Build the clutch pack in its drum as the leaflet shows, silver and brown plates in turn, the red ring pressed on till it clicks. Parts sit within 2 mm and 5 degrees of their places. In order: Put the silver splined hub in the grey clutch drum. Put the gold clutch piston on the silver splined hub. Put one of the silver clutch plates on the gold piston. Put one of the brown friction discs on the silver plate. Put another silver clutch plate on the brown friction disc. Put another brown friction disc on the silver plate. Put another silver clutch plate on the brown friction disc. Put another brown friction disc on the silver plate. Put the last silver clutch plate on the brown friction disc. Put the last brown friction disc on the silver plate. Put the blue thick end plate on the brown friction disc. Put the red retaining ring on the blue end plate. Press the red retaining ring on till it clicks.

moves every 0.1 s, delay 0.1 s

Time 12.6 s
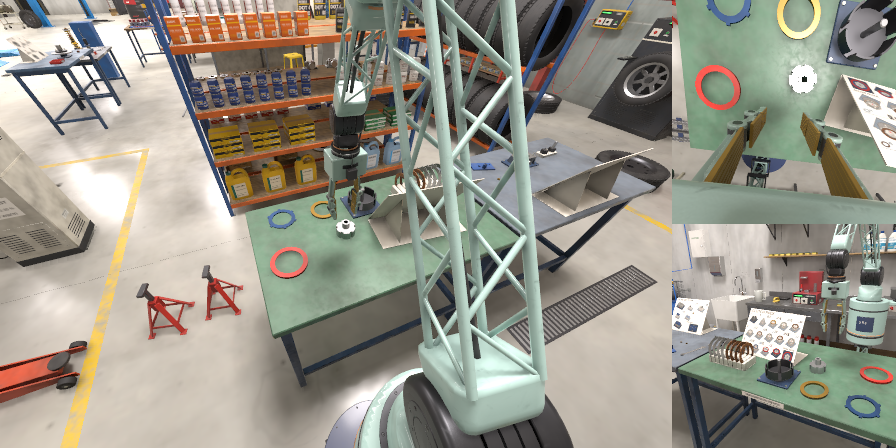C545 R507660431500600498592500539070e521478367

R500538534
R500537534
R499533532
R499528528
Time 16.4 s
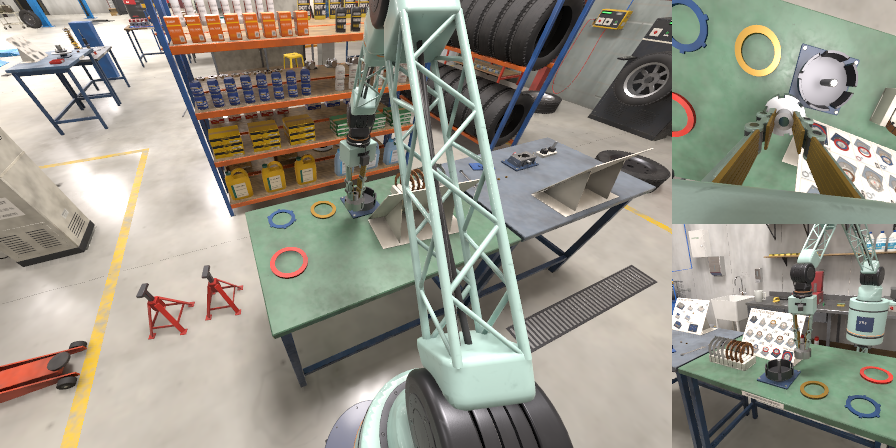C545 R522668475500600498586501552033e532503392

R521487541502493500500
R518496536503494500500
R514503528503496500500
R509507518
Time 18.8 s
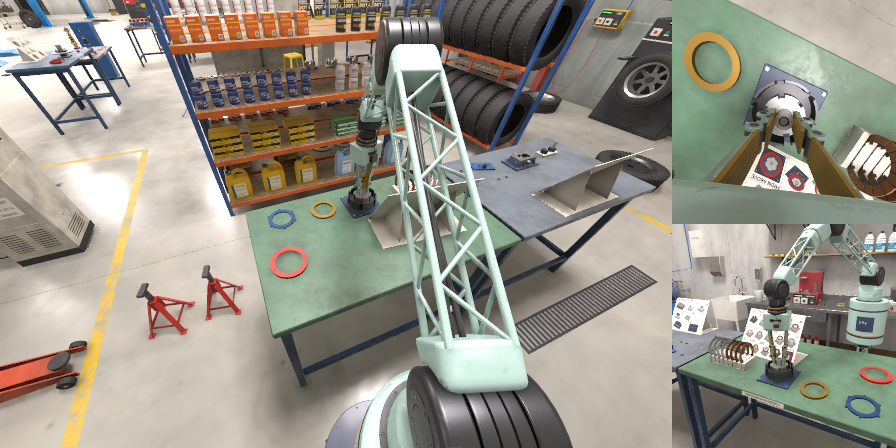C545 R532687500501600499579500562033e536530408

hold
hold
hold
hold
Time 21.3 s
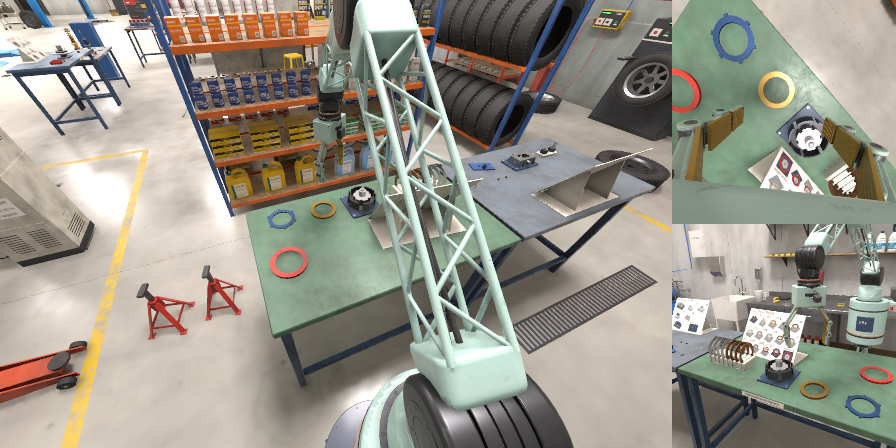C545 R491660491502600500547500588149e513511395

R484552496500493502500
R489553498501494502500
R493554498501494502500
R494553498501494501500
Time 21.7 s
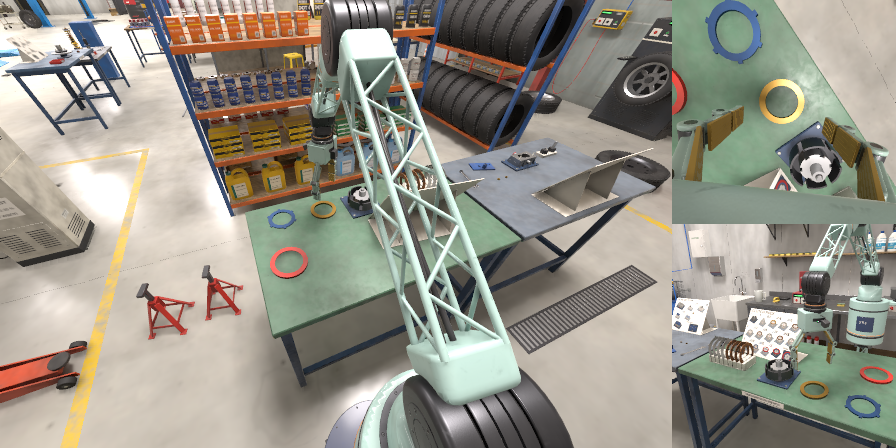C545 R485683489501600499537501593149e508525401

R495547499501495501500
R496540499501495501500
R498527499502497501500
R498517500502498501500
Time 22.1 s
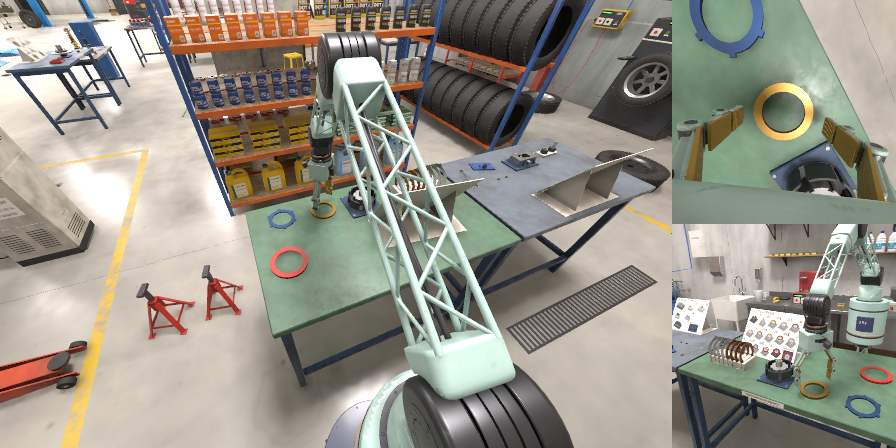C545 R483701489500600499531501595149e506536406

R499506500
hold
hold
R500500500
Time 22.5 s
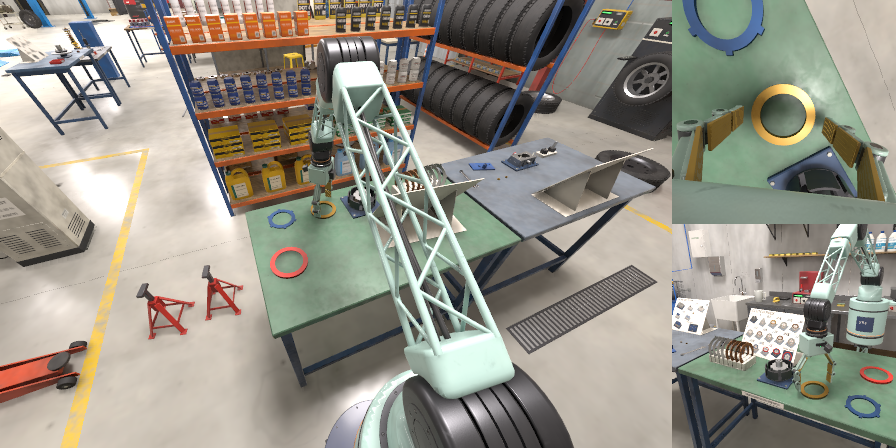C545 R483702489500600500530500596149e506536406

R500502500
R500505499
R500508499
R500509500
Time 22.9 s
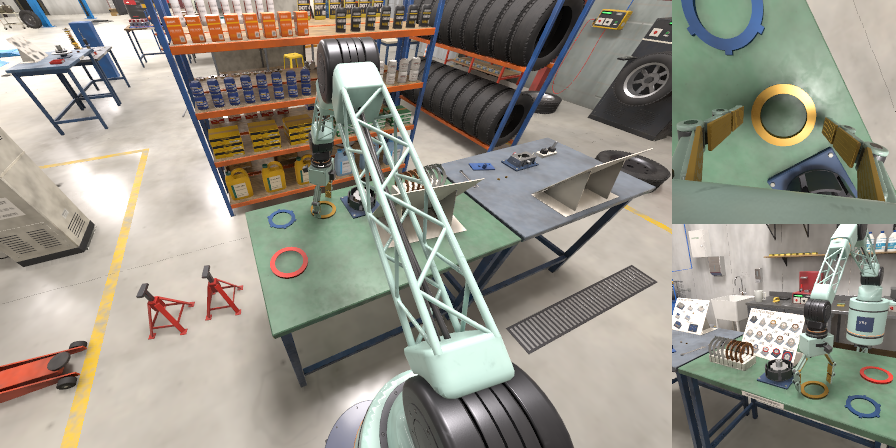C545 R483704489500600500530500595149e506537407

R499508500500500500472
R499506500
R500504500
hold
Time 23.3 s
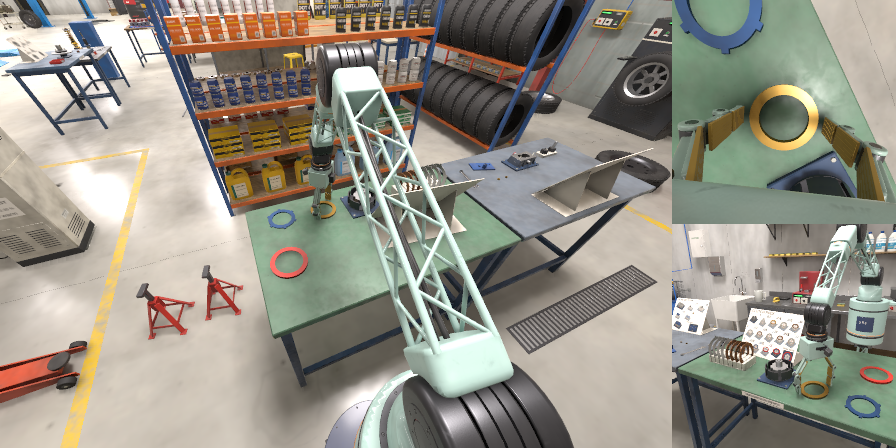C545 R483707489500600500530500595136e505539408

hold
hold
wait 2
R500493500
R502484500500499500500
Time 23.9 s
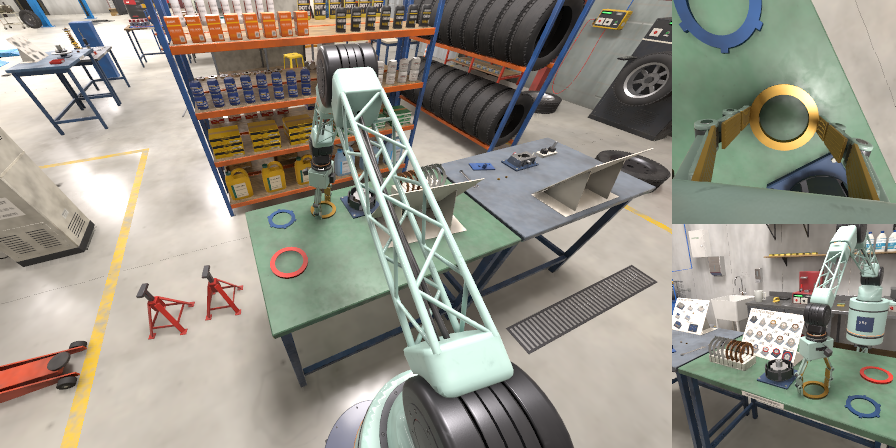C545 R483706489500600500530500595127e505539407

R510472502500496500500
R519464504500492500500
R527458506499488500500
R532457507499487500500
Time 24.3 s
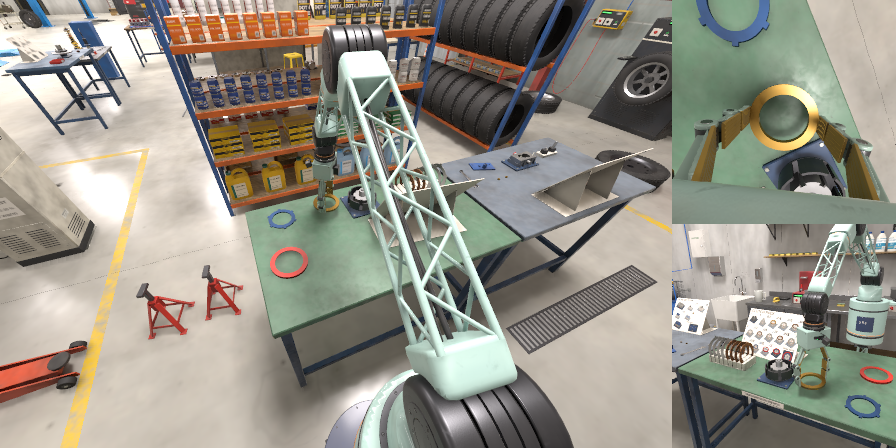C545 R490692490500600501518499598127e511528404

R538463509498486500500
R543469510499486499500
R547478511499486499500
R550484512500486499500
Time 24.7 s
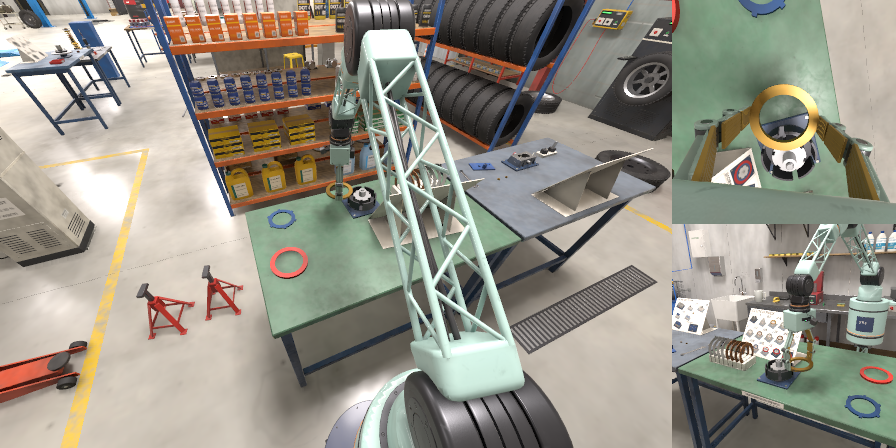C545 R508678495499600500496500600127e523521402

R552492512500487499500
R550500511500489499500
R538513509500492499500
R524523506501496499500
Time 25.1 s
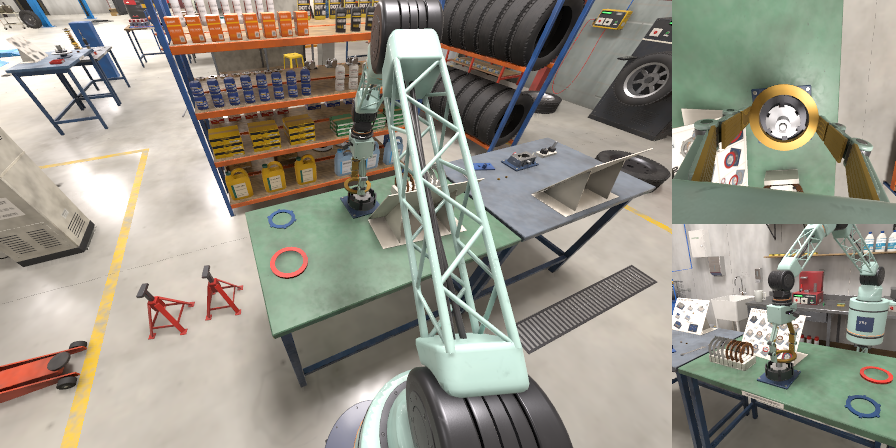C545 R528678499499600499479501598127e535524405

R511523503
R504515500
R501506500501500499500
hold
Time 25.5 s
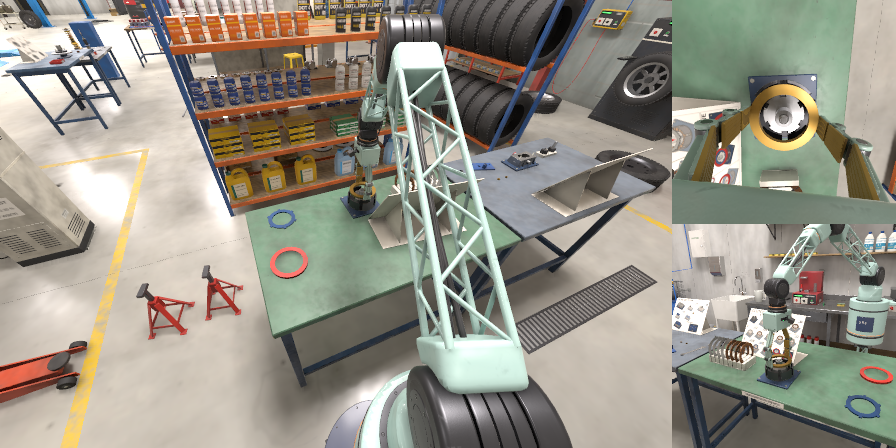C545 R532685500500600500478500598127e537528407

hold
hold
R499504500
R499508500
R500511500500500501500
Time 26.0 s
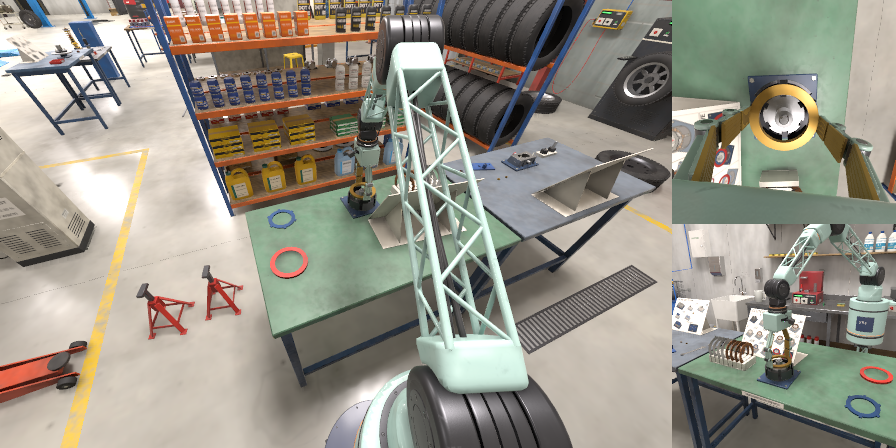C545 R532686500500600500478500598127e537529408

R500510499
R500507500
R500504500500500500515
R500502500
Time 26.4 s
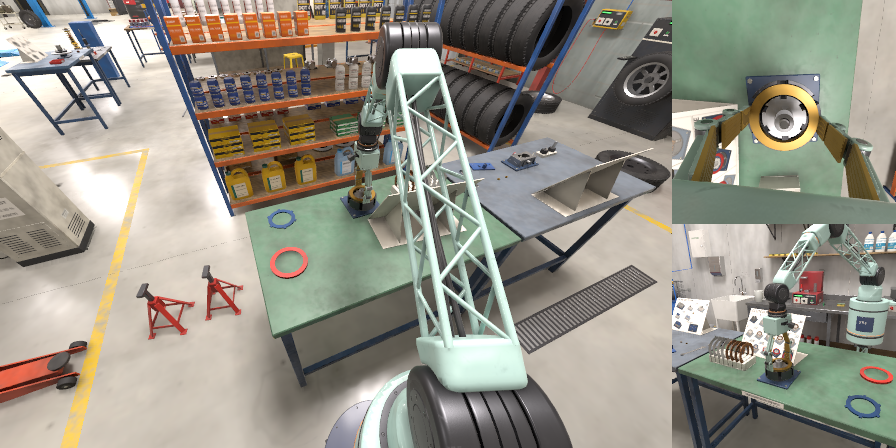C545 R532690500499600500478500598127e537531409

hold
hold
hold
hold
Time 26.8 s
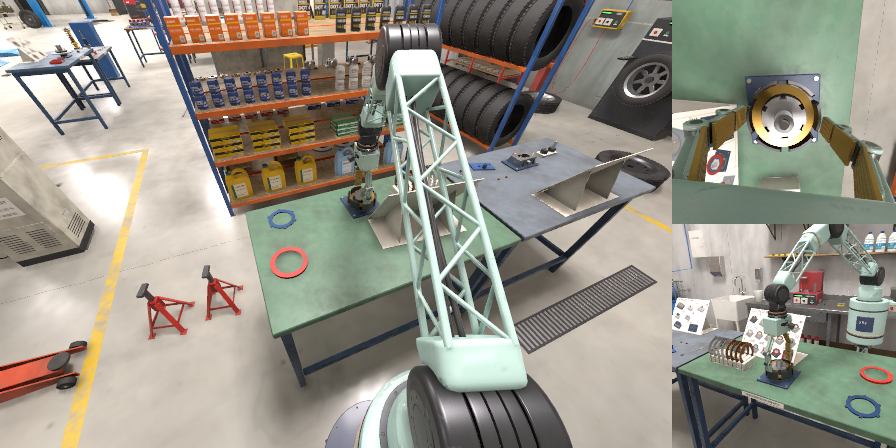C545 R532691500499600500478500598142e537531409

R500499500
R500494500
R500488500
R500476500
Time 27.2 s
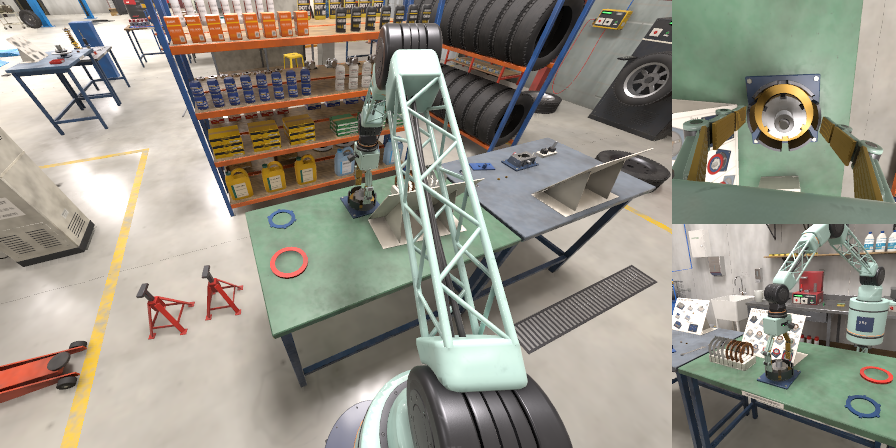C545 R532689500499600500478500598142e537530408

R500468500
R500465499
R500470500
R500479500
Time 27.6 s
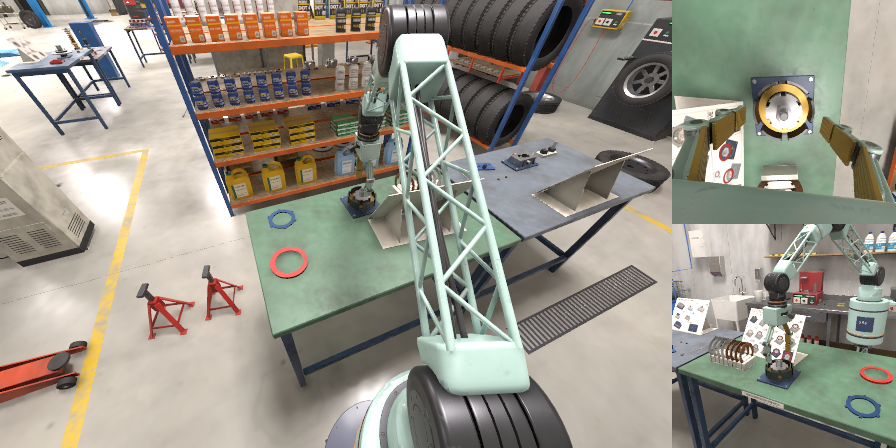C545 R532676500499600500478499598142e537521404

R500487500
R500495500
hold
R500500500
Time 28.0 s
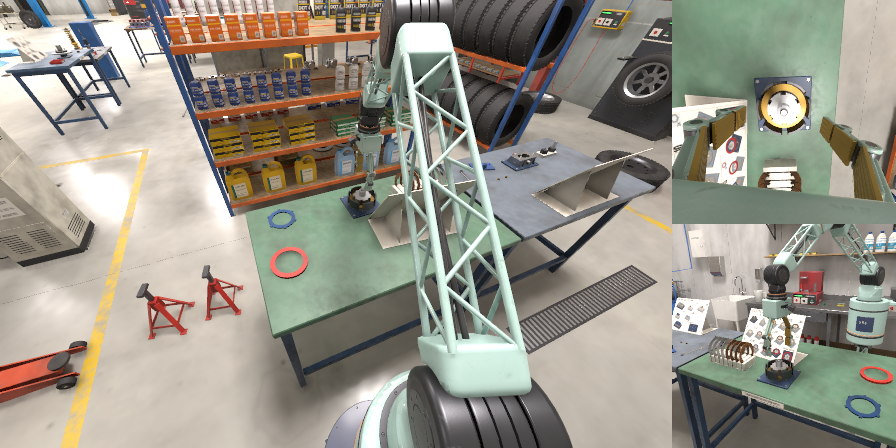C545 R532671500499600500478500598142e537519403

hold
hold
B500495500
B500485500
B500474500
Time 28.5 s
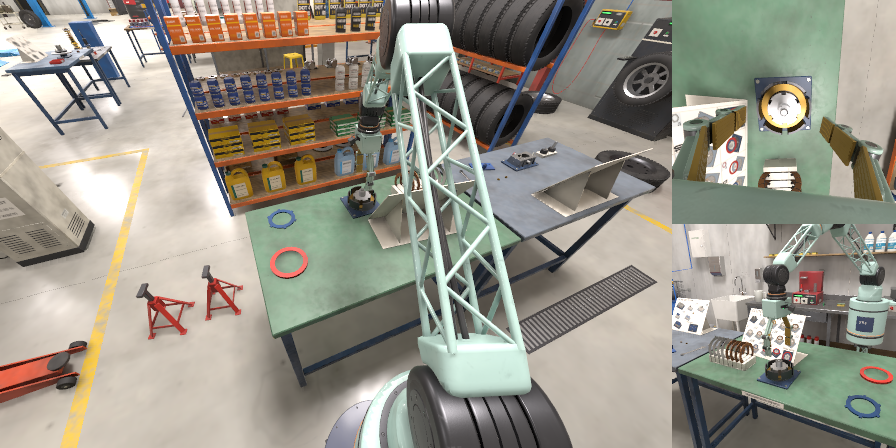C545 R532671500499600500478500598142e539519404

B500464500
B500455500
B500448500
B500443500
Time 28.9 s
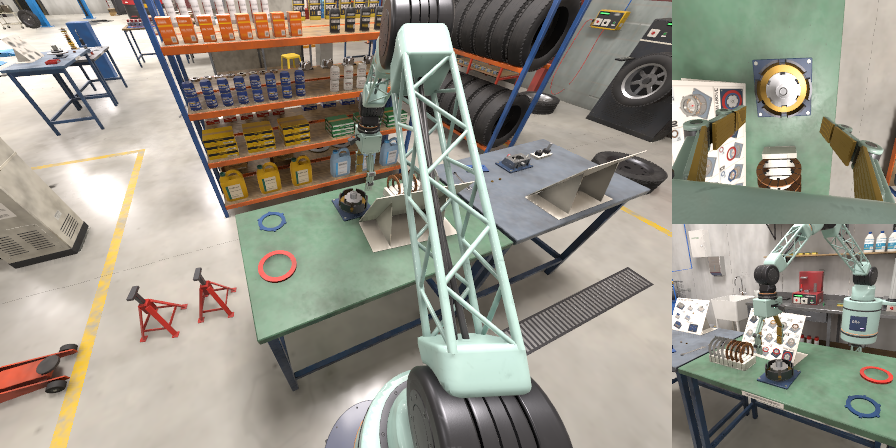C545 R532671500500600500478500598142e540519404

B500439500
B500437500
B500437500
B500440500
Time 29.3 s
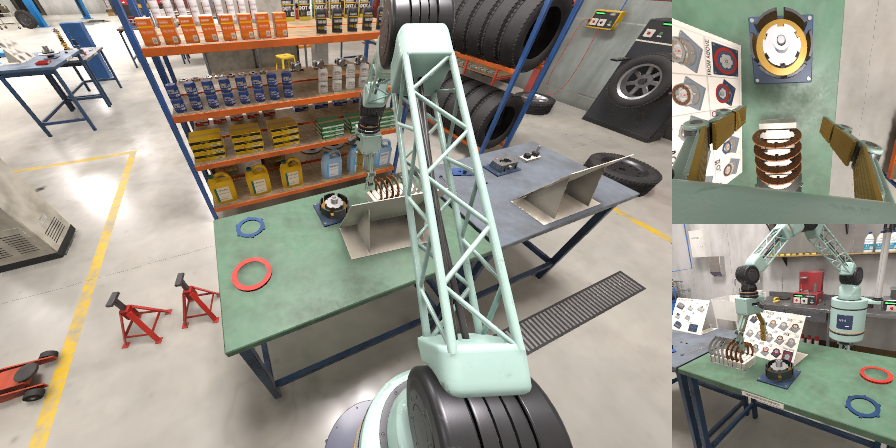C545 R532671500499600500478500598142e541519404

B500444500
B500449500
B500455500
B500464500
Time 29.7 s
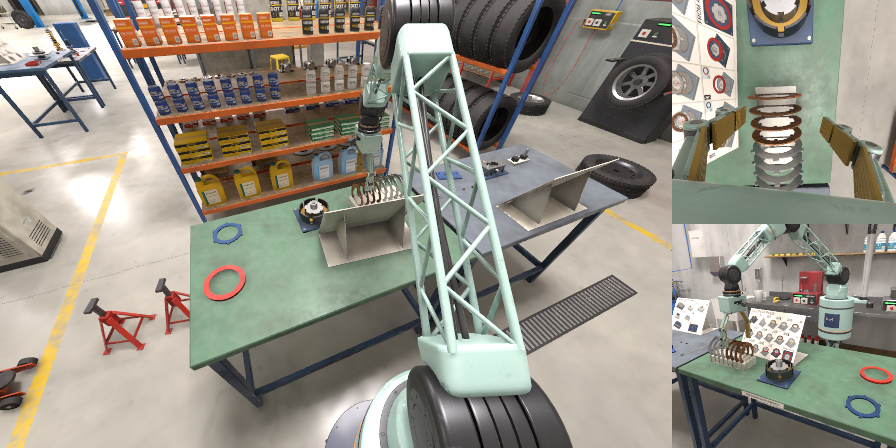C545 R531671500499600500478500598142e539520404

B500474500
B500484500
hold
hold
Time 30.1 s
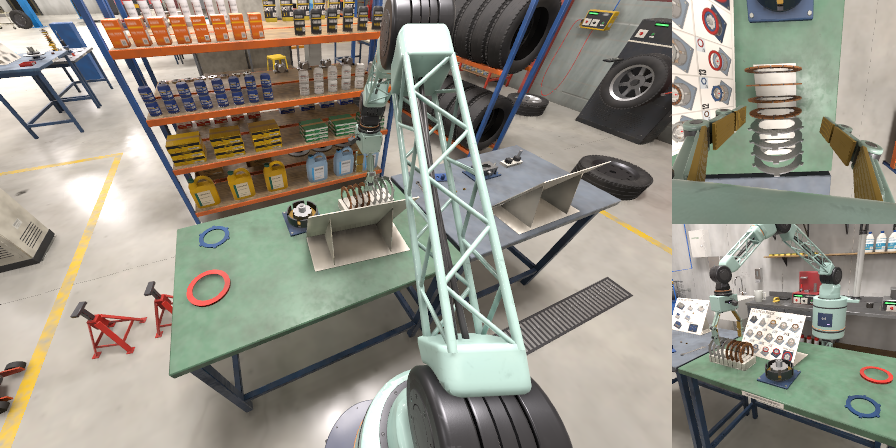C545 R531671500499600499478500598142e537520403

hold
hold
hold
hold
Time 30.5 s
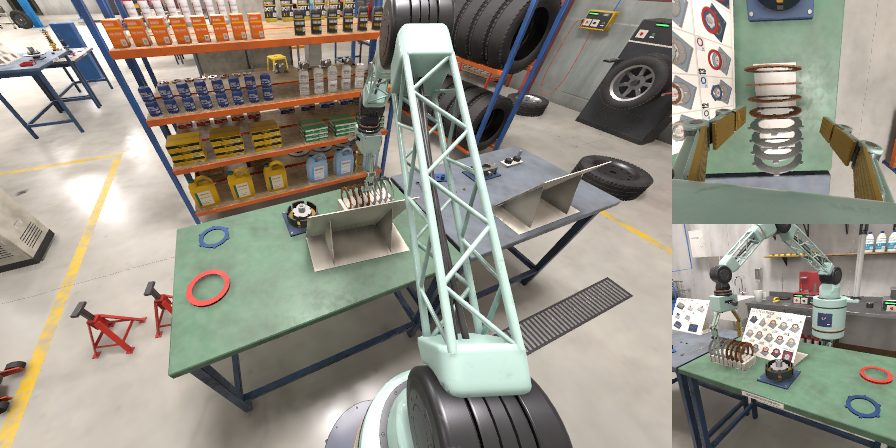C545 R532671500499600500478500598142e537519403

R501500500500500500504
R504500501500499502500
R510500503500499504500
R519500505500498508500
R527500507499496512500
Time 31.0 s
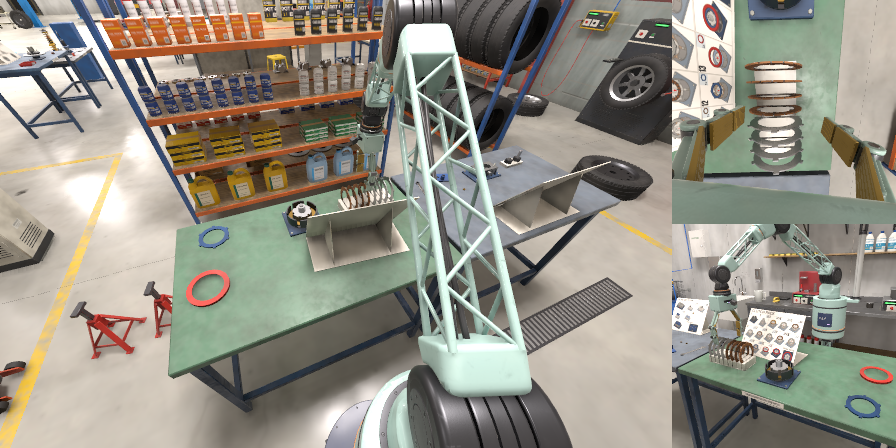C545 R534671501496600500477499597146e543520404

R535500508499495515500
R538501509500495517500
R540500510500496518500
R540501510500496518500
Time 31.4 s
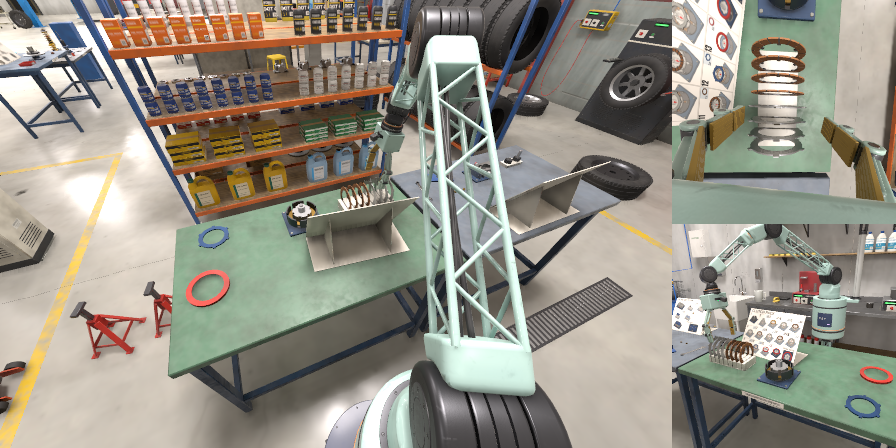C545 R549671504476597497470495595146e562529407

R537505510500495518500
R534509509500495518500
R530515508500496518500
R525519506500496517500
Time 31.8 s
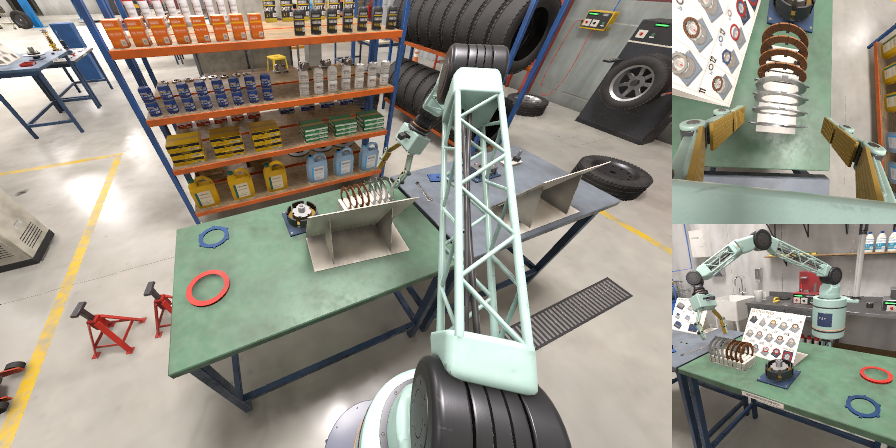C545 R564673509454588493465489593146e582549412

R520520505500496515500
R515520504500497513500
R510516502500498510500
R506511501500499507500
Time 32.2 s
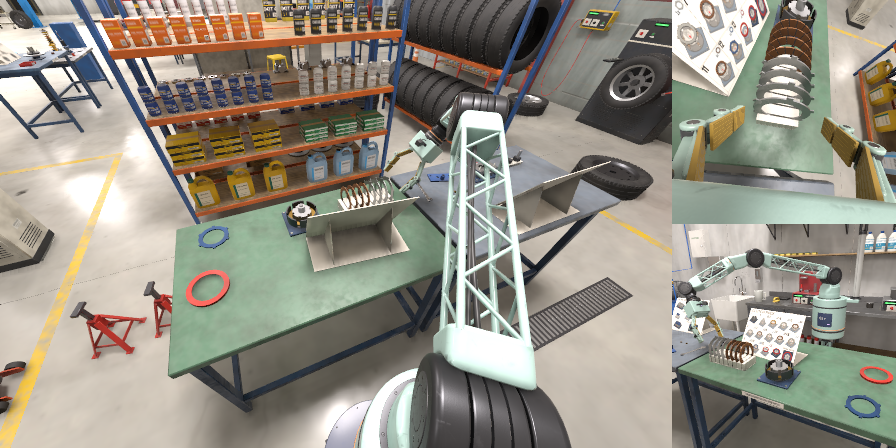C545 R573681510439578489462483591146e593574415

R502506501
hold
hold
hold
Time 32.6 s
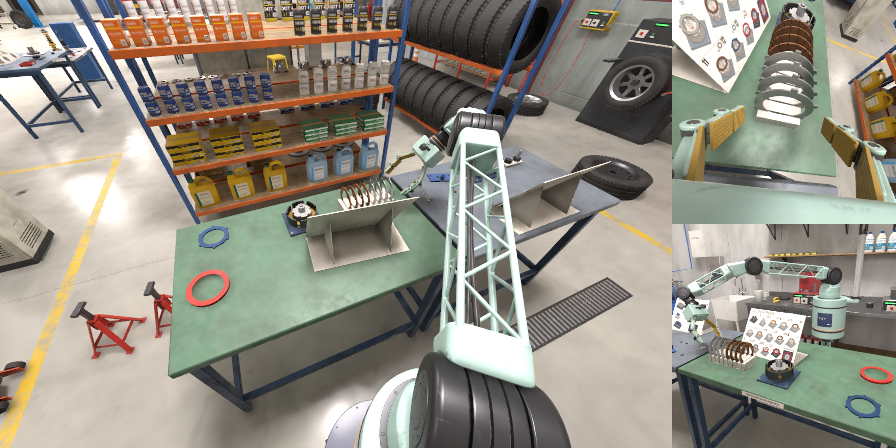C545 R573683511436576488462481591146e594578415

R497505499500500501500
R493509498
R488515497
R485516496
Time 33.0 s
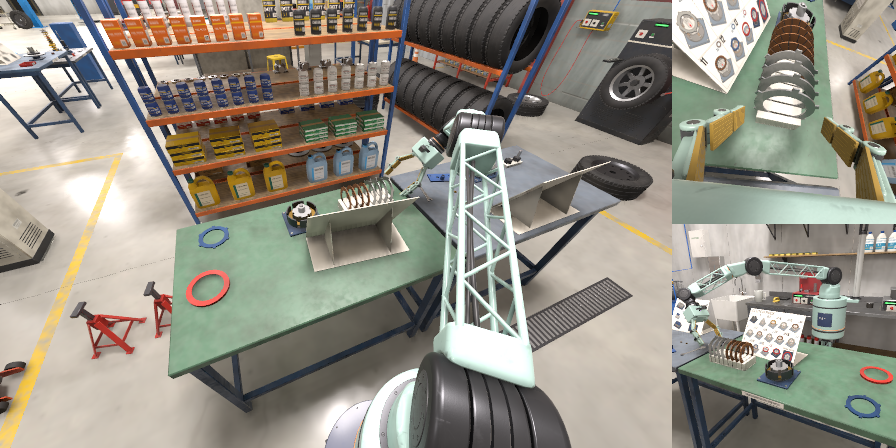C545 R572686510435575488462481591146e593579415

R488514497
R492509498500500499475
R496504499
R498502500
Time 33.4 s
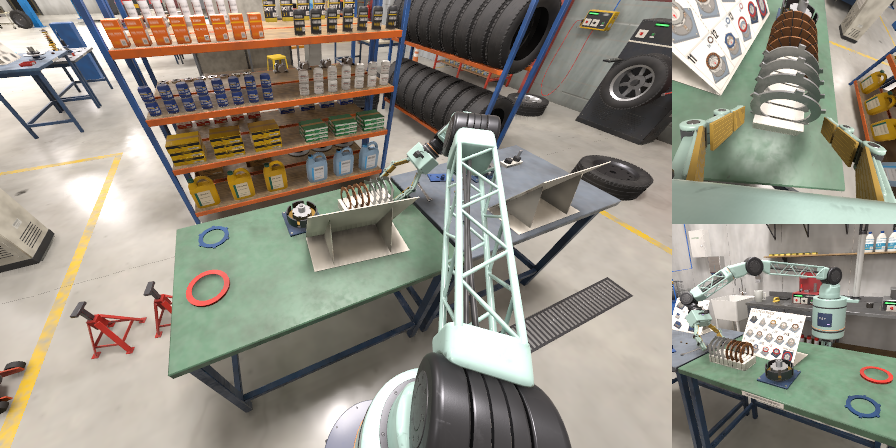C545 R567691509435575488462481591138e591578416

hold
hold
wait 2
R500494500
R500486500
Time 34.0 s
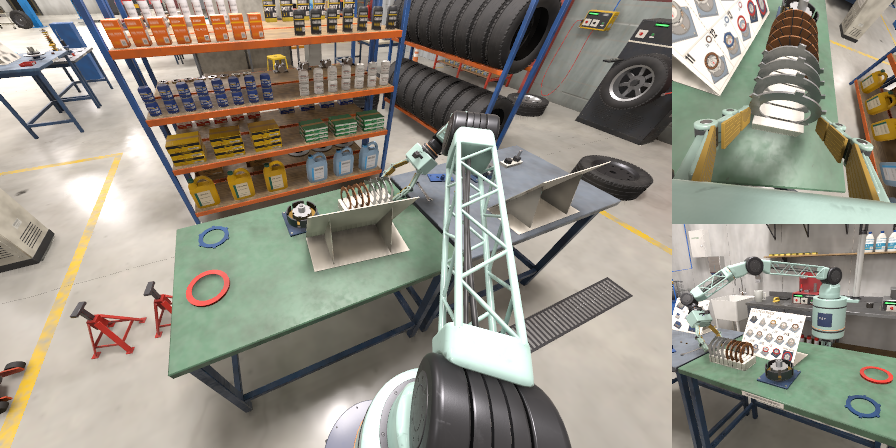C545 R567691509435575488462481591127e591577416

R500472500
R500463500501500498500
R500465500503500493500
R500471500505500487500
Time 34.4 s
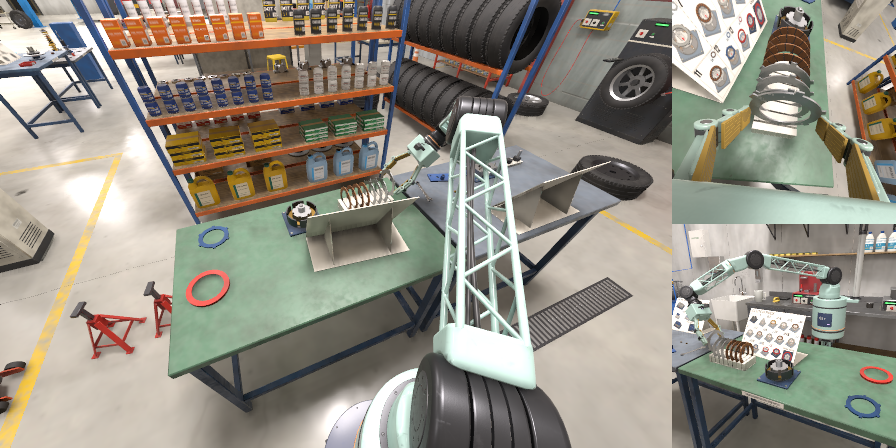C545 R566678509438578491462480590127e589562414

R499475499506499483500
R499474499506499481500
R498474500506499481500
R499474500506499480500
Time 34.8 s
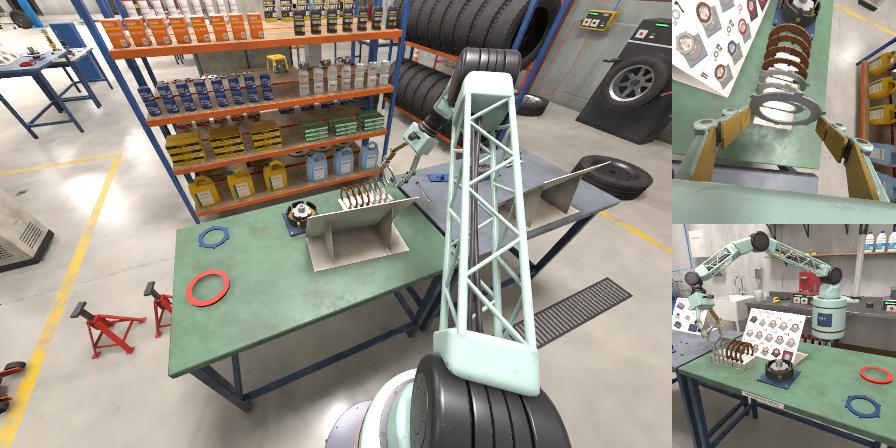C545 R566667509458591500457480588127e579536407

R499475499506500480500
R498474499507500481500
R495476498507500481500
R490478497506500481500
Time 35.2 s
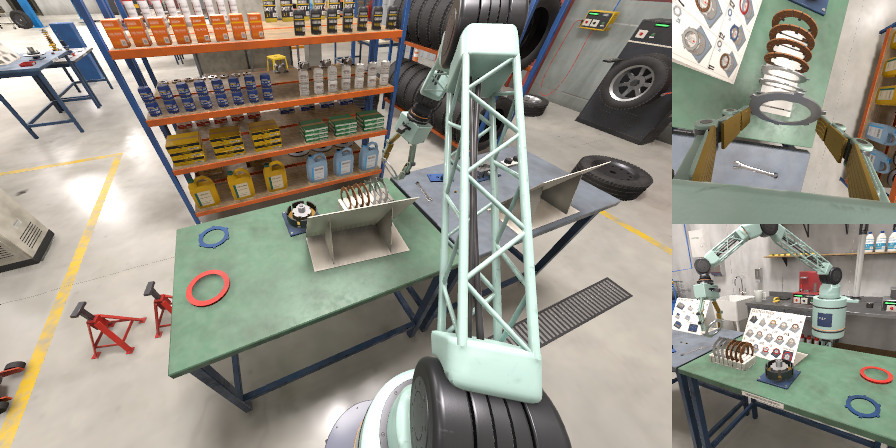C545 R565657508482598510453482586127e565514399

R479484493506500480500
R467490490506500481500
R456497486505500483500
R451502484504500485500
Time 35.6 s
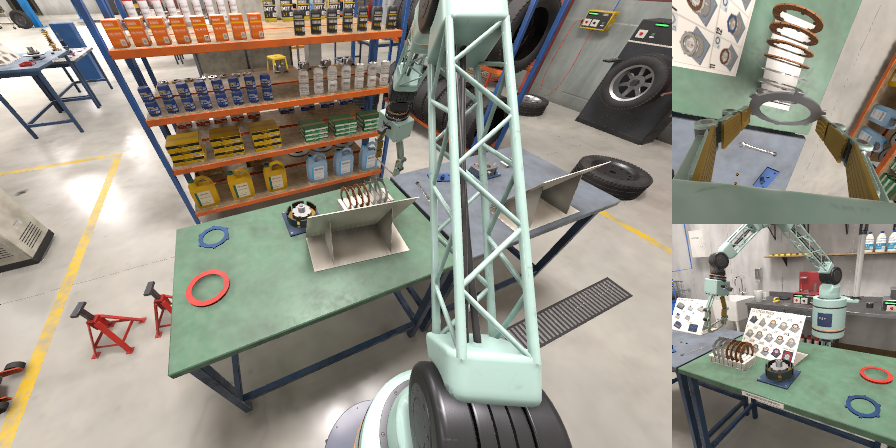C545 R553653504507598520449486585127e546501391

R449507483504500487500
R448508482503500488500
R449508482503500489500
R449509483503500490500
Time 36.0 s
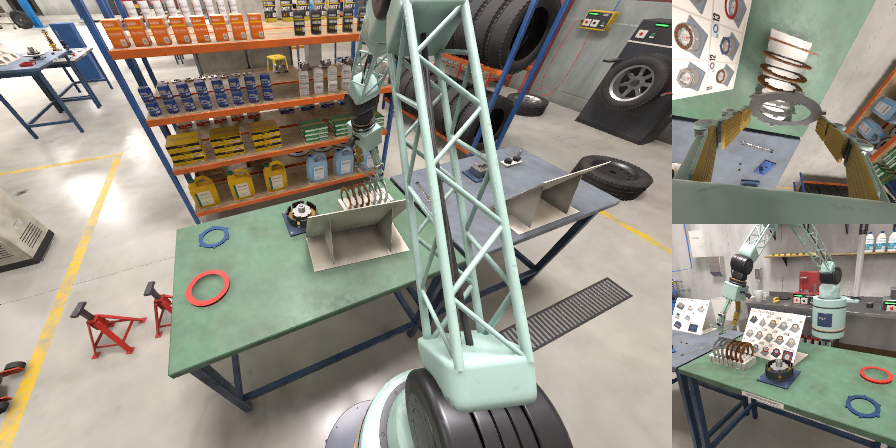C545 R531656496524593527447490584127e525498387

R449509482503500490500
R450509483504500489500
R450509482504500489500
R449509482504500490500
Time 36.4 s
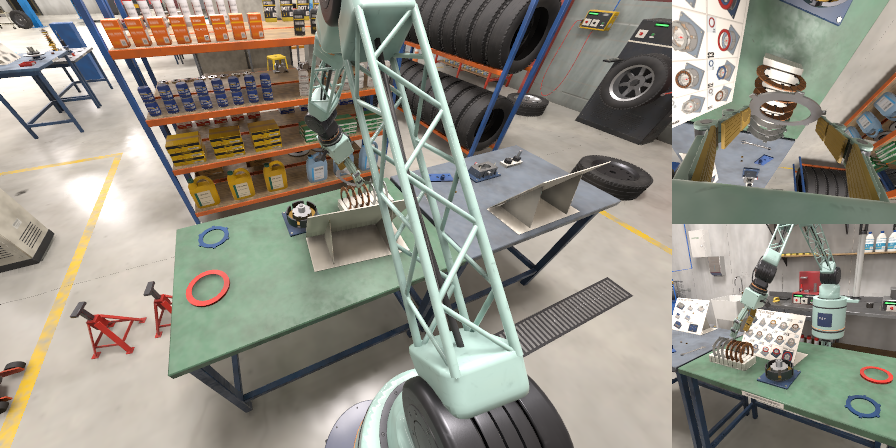C545 R510660488538587532445493584127e504500384

R449508482504500490500
R449509483504500489500
R450509483503500489500
R450509483504500489500
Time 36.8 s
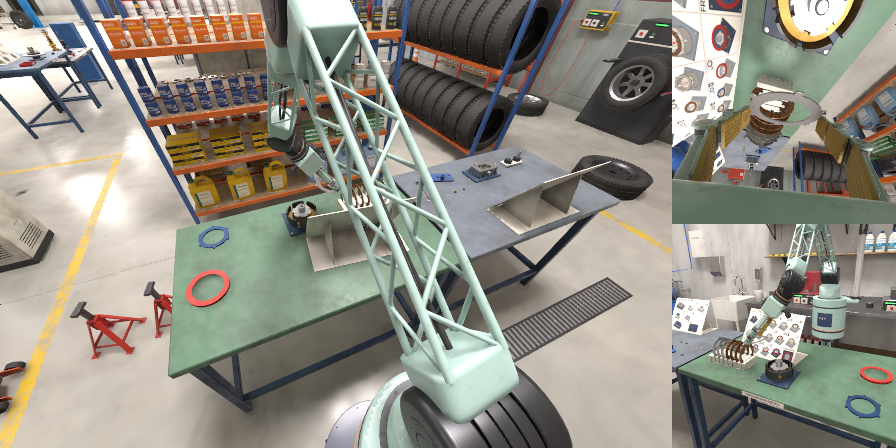C545 R488663480550578537445496583127e482508381

R450508482504500490500
R450509482504500490500
R456517484504500491500
R463528487503500492500
